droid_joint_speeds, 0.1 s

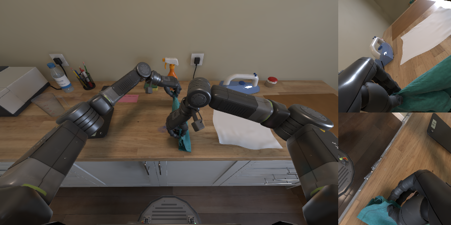R joints 72 31 -74 113 81 -82 -10, 358 -50 1022, 0 -31 -95, 3 95 -31, 1, tips 16 42 122, 21 58 125, 4 58 125, -13 53 122, -28 55 109. L joints 70 12 -62 52 103 -58 -62, 604 -36 1029, 13 -29 -95, -11 94 -31, 1, tips 14 -37 125, 18 -53 126, 3 -53 126, -13 -47 122, -28 -49 110. Torso joints 390. Base. Head 0 48. Camera 73 -1 1480, 67 0 -74, 0 -100 0

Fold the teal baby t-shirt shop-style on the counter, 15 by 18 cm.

[0.14, 0.08, -0.05, 0.05, 0.07, -0.31, 0.00, 1.00, 0.000, 0.000, 0.000, 0.000, 0.000, 0.000, 0.000, 0.000, 0.000, 0.000, 0.000, 0.000, 0.000, 0.000, 0.000, -0.13, -0.14, 0.18, 0.03, 0.05, 0.26, -0.09, 1.00, 0.000, 0.000, 0.000, 0.000, 0.000, 0.000, 0.000, 0.000, 0.000, 0.000, 0.000, 0.000, 0.000, 0.000, 0.000, 0.000, 0.000, 0.000, 0.00, 0.00, 0.00]
